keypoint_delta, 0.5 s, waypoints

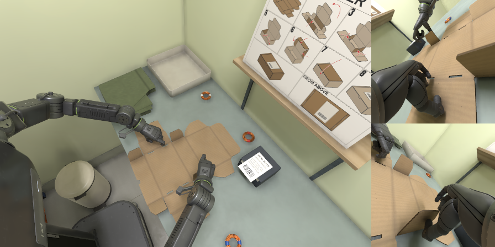R 54 802 303, 8 93 37, 19 -38 91, 29, tips 12 11 91, 13 67 92, 5 37 62, -8 34 55, -18 33 51. L -151 844 437, 19 98 -8, -91 20 36, 28, tips 12 -12 90, 13 -67 91, 5 -37 63, -8 -34 56, -18 -33 50. Base. Camera 1650, -2 84 55, 100 2 0

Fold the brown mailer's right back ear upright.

R479516532501501503503495509t501499500i500500500m500500499r500500501l500500500 L499503502498501500506499496t500502500i501500500m500500499r500500499l500500500 B500500500
